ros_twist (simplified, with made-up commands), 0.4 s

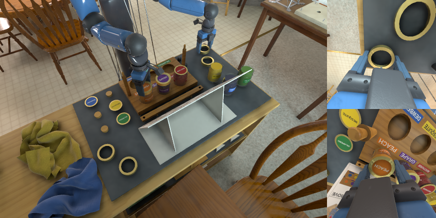R 481 -134 121, 0 0 -100, -66 75 0, 70. L 334 346 24, 0 0 -100, -5 -100 0, 72. Base. Camera 974 -312 723, -48 26 -84, 53 85 -4

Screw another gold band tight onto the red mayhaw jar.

right_twist: {linear: {x: 0.000, y: 0.000, z: -0.001}, angular: {x: 0.00, y: 0.00, z: -0.57}}
right_gripper: {position: 0.084}
left_twist: {linear: {x: 0.000, y: 0.000, z: 0.000}, angular: {x: 0.00, y: 0.00, z: 0.00}}
left_gripper: {position: 0.062}
cmd_vel: {linear: {x: 0.000, y: 0.000}, angular: {z: 0.000}}
